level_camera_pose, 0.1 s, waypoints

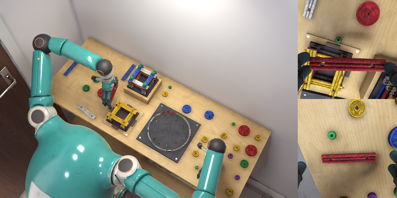R 246 1545 490, 0 100 1, 67 0 74, 126, tips 0 -74 145, 12 73 146, -12 73 146. L -216 1489 843, 3 100 -1, 30 0 95, 115, tips 0 67 146, 12 -65 146, -12 -65 147. Base. Camera 1612, -2 88 48, 100 2 0
R562886373500600501567500574126t500500500i500500500m500500500 L446872461503600499530500595115t500500500i500500500m500500500 B500500500

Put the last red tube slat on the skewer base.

R562886373500600501567499574126t500499500 L451872446502600498553500585100t500490502i500507502m500508502
